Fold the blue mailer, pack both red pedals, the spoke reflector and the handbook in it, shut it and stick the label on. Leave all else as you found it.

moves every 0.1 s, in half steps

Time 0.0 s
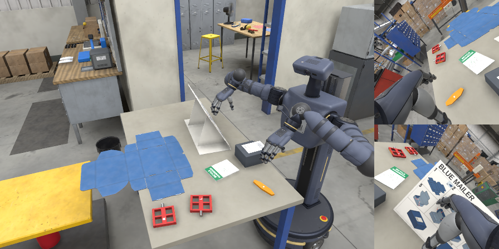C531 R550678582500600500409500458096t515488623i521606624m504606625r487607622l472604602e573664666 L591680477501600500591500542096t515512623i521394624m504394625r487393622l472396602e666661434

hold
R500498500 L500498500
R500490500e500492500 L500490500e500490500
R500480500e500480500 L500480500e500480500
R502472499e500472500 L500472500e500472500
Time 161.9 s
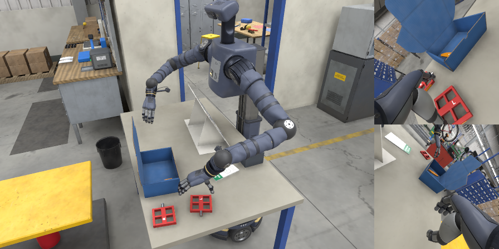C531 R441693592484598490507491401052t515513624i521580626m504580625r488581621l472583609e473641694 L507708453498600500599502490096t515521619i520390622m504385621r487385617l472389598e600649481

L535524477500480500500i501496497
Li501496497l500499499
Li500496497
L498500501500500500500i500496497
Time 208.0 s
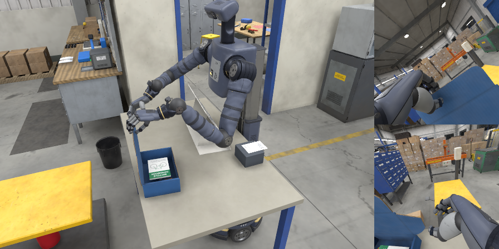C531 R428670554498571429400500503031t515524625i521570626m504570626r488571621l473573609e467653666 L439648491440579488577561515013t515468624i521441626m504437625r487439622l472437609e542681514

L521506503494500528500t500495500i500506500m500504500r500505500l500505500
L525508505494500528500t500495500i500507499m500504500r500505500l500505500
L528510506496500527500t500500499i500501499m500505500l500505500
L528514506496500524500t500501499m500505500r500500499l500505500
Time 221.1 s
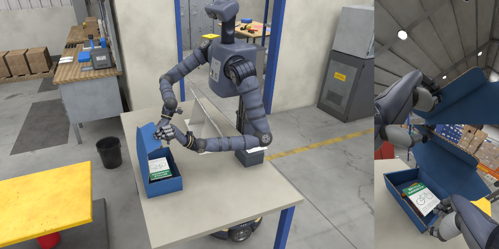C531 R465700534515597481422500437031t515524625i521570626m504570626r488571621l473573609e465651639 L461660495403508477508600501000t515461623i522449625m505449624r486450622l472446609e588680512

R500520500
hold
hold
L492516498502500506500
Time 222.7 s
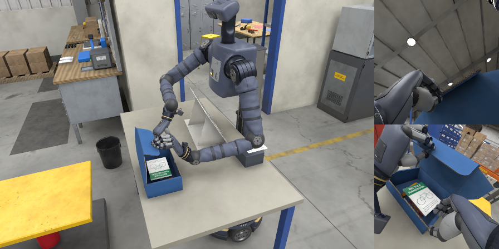C531 R465701534514597480422498437031t515524625i521570626m504569625r488571621l473573609e465651639 L458670494403494476494600498000t515462623i521450624m505448624r489450620l473449609e579682512

Rm500504502 Lm500510495r500506497
L493514497t505469485i499515493m500508496r500505497
L494520499503502491500t501489496i500505498m500503499r500502499
L494528499504502488500t500501500i499499500m500499500r501500500l500499500
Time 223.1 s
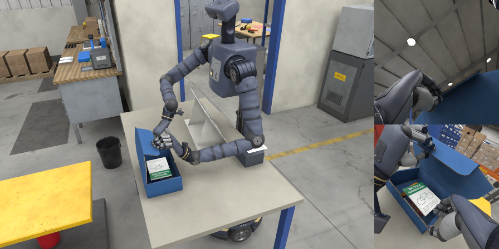C531 R465701534514597480422498437031t515524625i521570626m504569625r488571621l473573609e465651639 L458671494403495476495600498000t516463624i523449624m505448624r488449620l473449609e579682512

L492530498506502484500t500502500i498498500m500498500r500498500l500498500
Rm499504502 L489530498505500482500t500502499i499498499m500498499r500497500l500496500
Rm499505502 L489526498504500481500t500502499i500498499m500498499r500497499l500495500e509496496
L489526498505500482500t500509499i500488499m500489499r500491500l499485501
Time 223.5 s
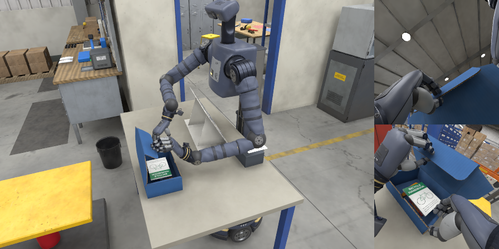C531 R465701533514597480422498437031t515524625i521570626m504569625r488571621l473573609e465651639 L457676494403505476505600501010t515468624i520444625m505441625r488445621l474445608e581682512

L489526498505500482500t500512500i500484500m499487499r500484500l499488501
Rm500505502 L489524498505500482500t500509501i500483500m499488499r500491500l500491500
L489518498503500483500t500503501i500493501m498493499r499490501l500492500
L491512497505500485500r499494501
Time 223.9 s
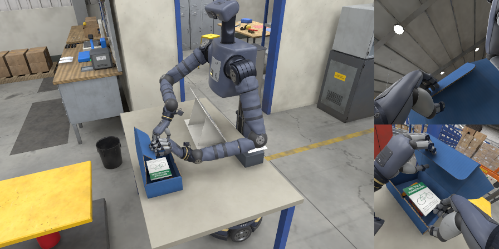C531 R465701534514597480422498437031t515524625i521570626m504569625r488571621l473573609e465651639 L456680494404516477516599503038t515478624i521426625m504425625r488429621l473432609e582682512

R498512501 Lt500498500i500503501m499501500
Rm500506502 L495506496i501505500m500504500r500499500
L495508496501500497500m500505500r500503500
Li500505499m500506500r500504500
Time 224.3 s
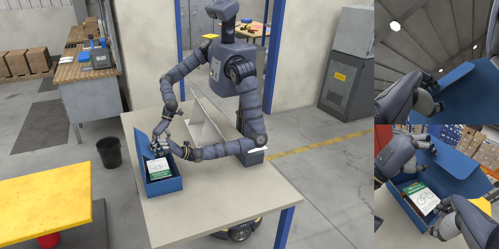C531 R465701534514597480422498437031t515524625i521570626m504569625r488571621l473573609e465651639 L455680494405519477519598505035t515476624i521428626m503424625r487426622l473428609e583682512

Li500505499m500507500
Rm499506503 Lm500507500
Li500503500m501507500
Li500501500m501507499
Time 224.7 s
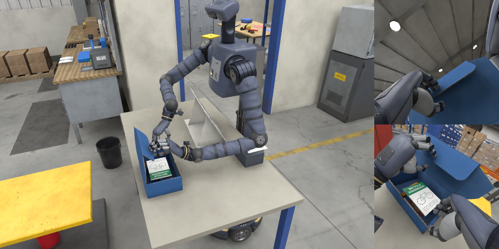C531 R465701534514597480422499437031t515524625i521570626m504570625r488571621l473573609e465651639 L455680494405519477519598504032t515476624i521432625m503427626r487429622l473428609e583682512

Li500498501m501508499
Rm499507503
Li500498500m500507498
hold
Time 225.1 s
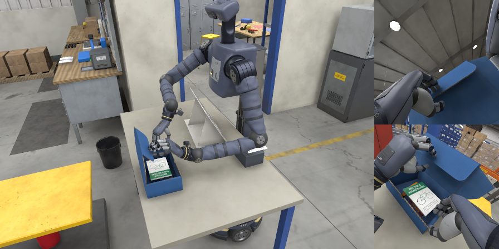C531 R465701533514597480422499437031t515524625i521570626m504570625r488571621l473573609e465651639 L455680493405519477519598504031t515476624i521430626m504430626r487430622l473428609e583682512

Rm500507503
L506500501501500494500
R498510501 L525488505502500489500
R498506501 L542480509503500483500m500503499
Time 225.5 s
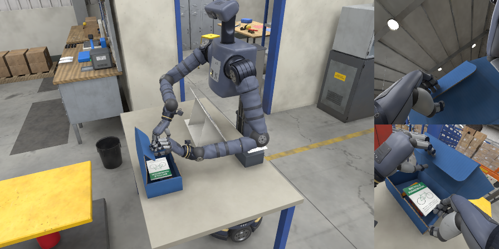C531 R465701533514597480422499437031t515524625i521570626m504569625r488571621l473573609e465651639 L458679494405523477522597505030t515476624i521430625m504433625r487430622l473428609e587681513

R498502501m499508504 L550478508505498482500
R498490504 L563476502506498477500m500501500
R496470505 L578474495507500471500m500499500
R494456509499502498500m500501500 L581476485511504469500m500498501
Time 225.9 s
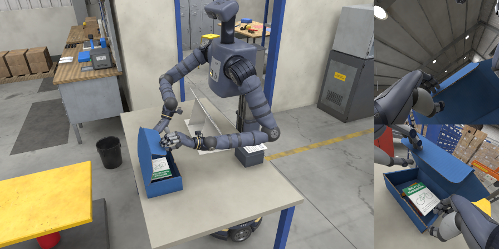C531 R465699534515597481422500438034t515524625i521570626m503576628r488571621l473573609e464650639 L469675495410537477536593509029t515476624i521430625m504434624r487430622l473427609e602677520

R490450514496504498500m501495498 L573478476515504469500m500497501
R481456522492512495500m501494497 L552484466520504472500
R469462530486518493500 L527492454526504478500m500498500
R460470538480522491500m500498499e497502557 L510496446530504480500
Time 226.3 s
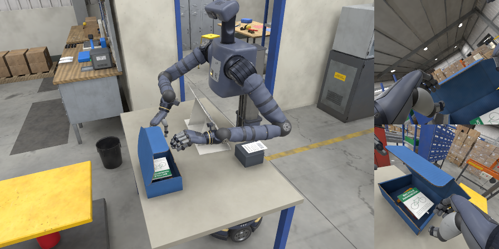C531 R461688538516595474417498444032t515524625i521570626m504571626r488571621l473573609e462648646 L484672488421560488557579521031t515476624i521430625m504431625r487430622l473427609e612670518

R457470540478524493500 L503498443532504479500
R459468539478526493500 L505500442532504479500
R460470538477526491500 L507500441532504479500e495456427
R460472538477526491500 L508498442532504479500e495450427
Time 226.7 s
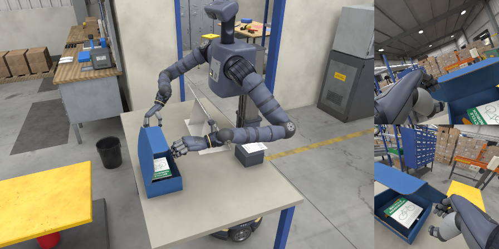C531 R452681546515588455408496461031t515524625i521570626m504570626r488571621l473573609e463649658 L485672476431572507569563536031t515476624i521430625m504430625r487430622l473427609e611663503

R458472535477526491500 L505498442531504482500e492448429
R457472526478526493500 L501500442531504482500e484450432
R455474515480526491500 L492500441532504479500e472456435
R454474503477526491500 L481498441532506479500e455460434
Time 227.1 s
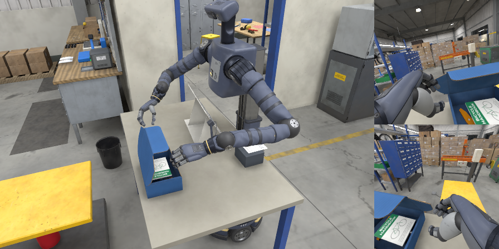C531 R442675551510579439402497481031t515524625i521570626m504570626r488571621l473573609e466651665 L486672465443577527579542546031t515476624i521430625m504430625r487430622l473427609e607653488

R453476495477526491500 L465496442532506479500
R464482492484520494500 L448496443532504479500
R481492496492510498500 L437496443530504480500
L438496445528502481500e406452440
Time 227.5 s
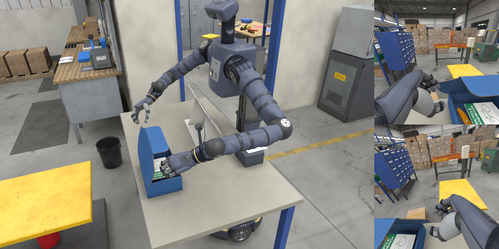C531 R435671550504571429400500494031t515524625i521570626m504570626r488571621l473573609e467654664 L476672453456576549585518549031t515476624i521430625m504430625r487430622l473427609e591644473

R500500500500500500500 L446494450525502484500e412468460
L453496454522502486500e411498481
L465498472515502490500e429512494
L482498490
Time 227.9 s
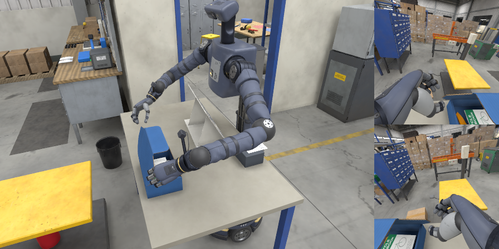C531 R434671550504571429400500495031t515524625i521570626m504570626r488571621l473573609e467654664 L467670444465571562587500549031t515476624i521430625m504430625r487430622l473427609e573641468

R501500502
L501498502498498501500
hold
hold
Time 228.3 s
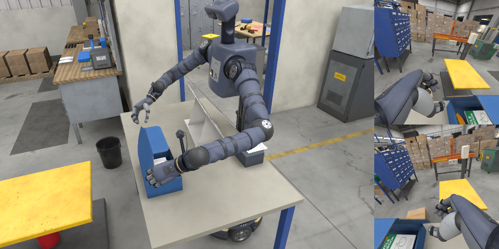C531 R435671550504571429400500494031t515524625i521570626m504570626r488571621l473573609e467654664 L466670444465571561587500549031t515476624i521430625m504430625r487430622l473427609e572641467

R499500498e488480503
Re472454509
Re464438511
Re465432509
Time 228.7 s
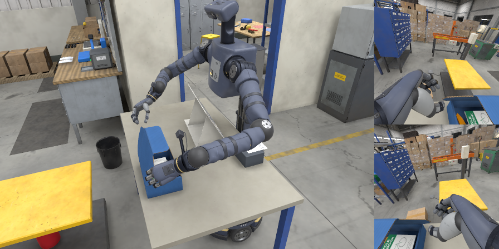C531 R435671550504571429400500494031t515524625i521570626m504570626r488571621l473573609e463646666 L466670444465571561587500550031t515476624i521430625m504430625r487430622l473427609e572641468

Re468430502
Re471432500
Re475432498
Re477430494
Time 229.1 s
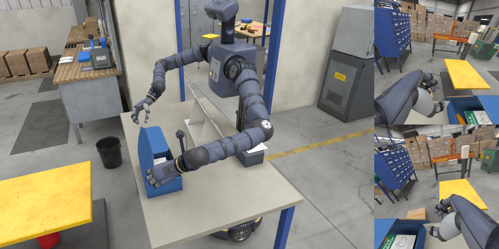C531 R435671550504571429400500495031t515524625i521570626m504570626r488571621l473573609e456632666 L466670444465571561587500550031t515476624i521430625m504430625r487430622l473427609e572641468

Re480430491
R499500503e486446490
Re494472494
hold
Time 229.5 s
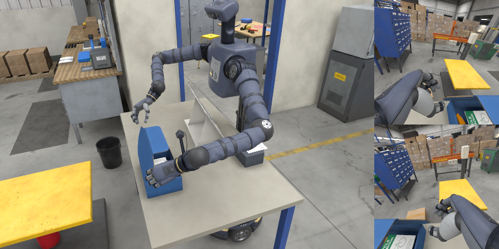C531 R434671550504571429400500494031t515524625i521570626m504570626r488571621l473573609e453621664 L466670444465571561587500550031t515476624i521430625m504430625r487430622l473427609e572641468

hold
hold
R505516478497506509500 L494518520497492509500
R509530458493510519500 L489532538495486518500
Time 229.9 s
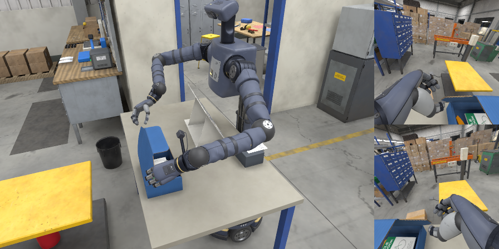C531 R435673547499570428400496497031t515524625i521570626m504570626r488571621l473573609e454623662 L465673447460570559585505553031t515476624i521430625m504430625r487430622l473427609e574642468

R508534457495510515500 L487536539497486517500
R501528466497510507500e505532456 L484530530499488510500
R499528469498508504500e504522459 L480530528501490504500
R497526473498506501500 L480526525501492502500
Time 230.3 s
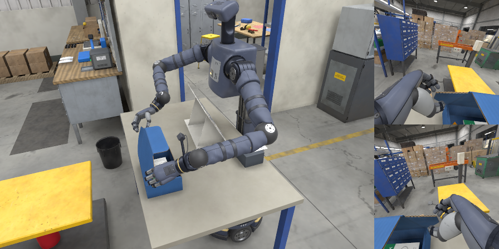C531 R435679539491568427401490503031t515524625i521570626m504570626r488571621l473573609e455632652 L461679453450568554580510560031t515476624i521430625m504430625r487430622l473427609e578648472

R497516485500504500500 L487514513
hold
hold
hold
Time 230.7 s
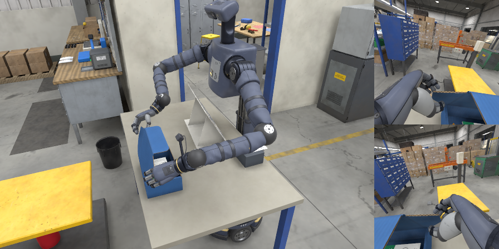C531 R435681538490568427401490504031t515524625i521570626m504570626r488571621l473573609e455633649 L460681454450567554579511560031t515476624i521430625m504430625r487430622l473427609e577649472

L501500502
hold
R500500500500502500500t500506500i500494500m500494500r500495500l500495500 Lt500495500i500504500m500505500r500505500l500504500
R500500500500506500500 L503500501499496498500
R502500499497508499500t500506500i500494500m500494500r500495500l500495500 L503500501501494497500t500495500i500504500r500505500l500505500
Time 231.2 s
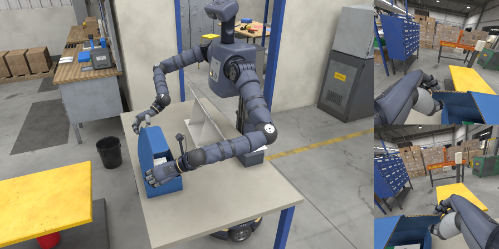C531 R434681538488568428401490507021t515529625i521565626m504565626r488566621l473569609e456634649 L460681454449568553578510562023t515472624i521434625m504434625r487434622l473431609e578648472

R500500500497508499500t500505500i500494500m500494500r500495500l500495500 L501500502502494499500t500496500i500504500m500505500r500505500l500505500
R500500500500506500500t500505500i500494500m500494500r500495500l500495500 L501500502500494500500t500496500i500504500r500505500l500505500
R500500500500508500500t500505500i500494500m500494500r500495500l500495500 L501500502500492500500t500496500i500504500m500505500r500505500l500505500
R503500501500510500500t500505500i500494500m500494500r500495500l500495500 L501500502500490500500t500496500i500504500m500505500r500505500l500506500
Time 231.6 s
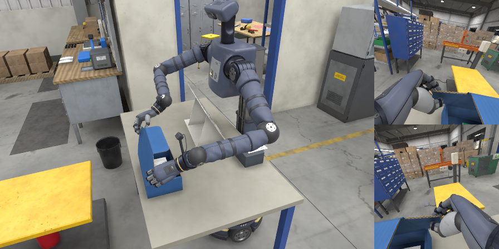C531 R434681538484567428401491513009t515534625i521558626m504559626r488560622l473563609e456635647 L460681455447568550574509566014t515467624i521438625m504439625r487440622l473437609e580646471

R503500501500510500500t500505500i500494500m500494500r500495500l500495500 L501500502501490502500t500496500i500504500m500505500r500505500l500505500
R502498499497508499500t500501499i500493499m500499499r500495500l500495500 L501500502501490502500t500496500i500505500m500505500r500501500l500506500
R500500500497508499500t502518493i500491496m500494496r500492500l500492500 L501500502502492499500t499500500i500505500m500503500l500506500
R500500500500508500500t505534483i499485492m501489494 L499500503502494499500t500501500i500505500m500500499l500506500
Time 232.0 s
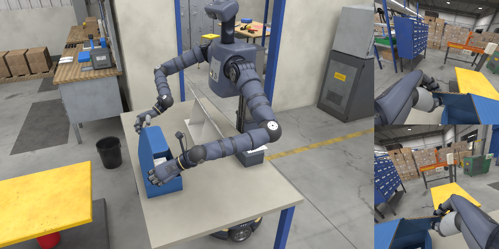C531 R434681538479567428402491519001t514537624i521549624m504557626r487555623l472555609e457637646 L460681454443567547570509571008t515466625i521444625m504442626r487441622l473445610e581644471

R502500499t507544473i499481488m501486492 Li500505500m500500499
Rt507542475m501486493 L500500500i500505500
Rm500485492r501494498l500499500 Lt502482494i499507497m500506498r501503499
Ri499481489r501493498 Lt504466484i498515492m500511496r501505498
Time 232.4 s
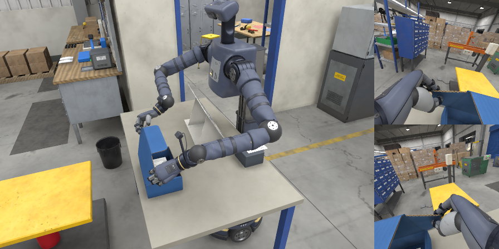C531 R435681538478567429403490521000t514540623i520550624m504557626r486555623l473552609e457637644 L460681455443567547569509572001t515462624i521450625m504443625r488442622l473447610e582644471

Rt508539476 Lt505462479i498516490m501512494r501506498
Ri499480489 Lt506462477i500518489m501513493r501507497
Lt507461476i500520488m501513493
Li498520489m500514494l500501500
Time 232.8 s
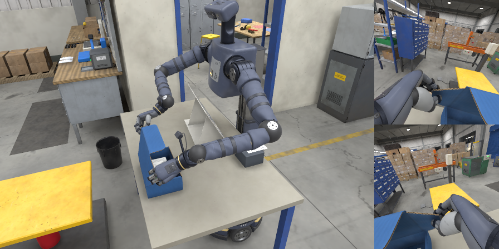C531 R435681538478567429403490521000t515540623i521550624m503556625r486553623l473552609e457637644 L460681455443567547569509571000t515460623i521450624m504444625r488442621l473447610e582644471

Lt506462477
R501502502497504499500 L502500499501496502500m501514493
R506502501496512498500 L507500503503486501500
R510502501496518498500e513528484 L512502507504480499500
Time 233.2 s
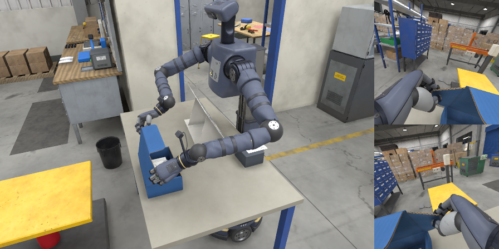C531 R435681538475567430404491526000t515540623i520550624m503556625r486553623l473552609e458638643 L461681455440567544565509576000t515460623i521450624m503444625r488443621l473448610e583644471

R510502501496520498500e518538481 L512500507503478501500e521520517
R513504498494524499500m502486493r502494497e523540473 L514502510503476501500e517548534
R519506497494530499500e531548460 L517504515504470499500
R527506494494534499500e539552450 L520506520506466501500
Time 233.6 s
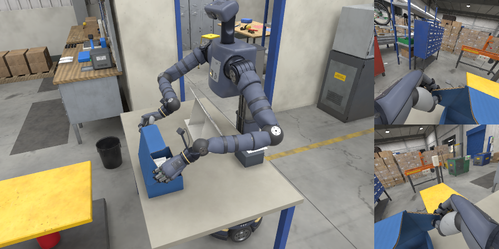C531 R438681538462565434410492544000t515540623i520550624m503556626r486553623l473552609e462647637 L464682457432566532549508587000t515460623i521450624m503444625r488443621l473448609e587654478

R531508492494536499500e544546443 L521506525504464502500
R535508487496530498500t506538477e547542443 L519506528503470501500
R536506481497520499500e543536453 L515506533503480501500
R532506476497512499500 L511506536503488501500m502515492
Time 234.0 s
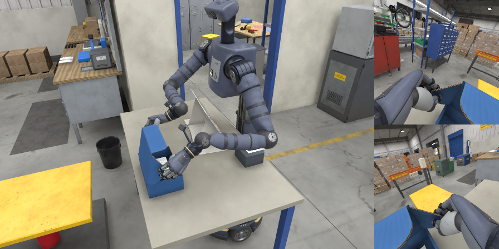C531 R444683536451564442421494560000t515541623i520552624m503555625r487550621l473552609e471656627 L468683462426565519531507595000t516459623i521448624m503445625r488446620l473448609e588670494

R529504471i499477487 L506504542i498522488r500503499
R525504469 L500504543
R522504464i499475486m502489494r500501501 L495504544i498525486r500499501
R519502466m502492495r500503502 L492504539m503509494r500500501
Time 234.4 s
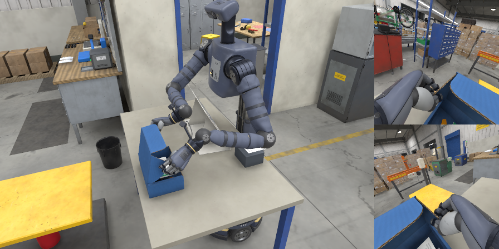C531 R449683530449564443422494563000t518541623i520554625m504551624r488548620l473552609e476657620 L469683469426565517528507596000t518459623i520446625m502450623r488448619l473448609e588674501

R511502476 L491502527t503463477m503507496
Rt501537478i499476488m500493496 Lt501463478i499524488r500502500
hold
Lt500464478i499526487r500502499
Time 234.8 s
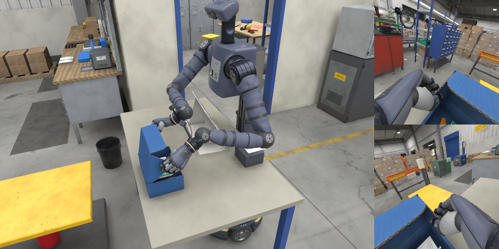C531 R449683529448564444423493563000t519542623i521555625m504552624r488550622l473552609e477657618 L469683470426565516527508596000t519458623i520445625m504448623r488450619l473448609e588676503

Li499528485m501508496
Rt499536479i499474487
Lt499464478i499527486e489514517
L493502512e479528540
Le472532549
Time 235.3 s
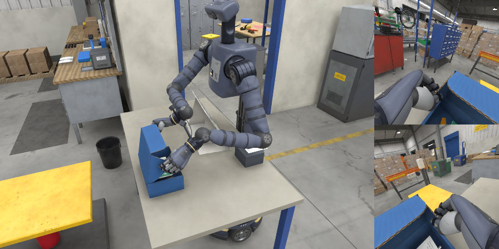C531 R449683529448564444423493563000t518542623i520555625m504552624r488550622l473552609e477657617 L469683470426565516527507596000t519458623i520445625m505448624r488451619l473448609e585679508

Le469528551
L492502513e470524546
Rt498535478i499474486m501494497 Lt498465478m500508496e482512524
hold
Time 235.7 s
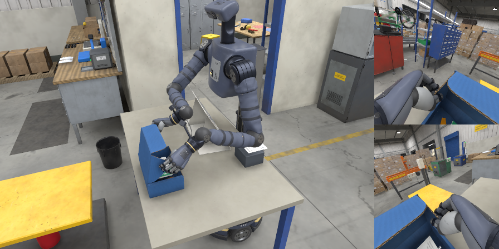C531 R449683529448564444423493563000t518542623i520555625m504552624r488550622l473552609e477657617 L469683470426565516527507596000t519458623i520445625m505448624r488451619l473448609e580684517

hold
Lt498465478i499526487
hold
Re494492499
Rt497535479i498473486e485480495
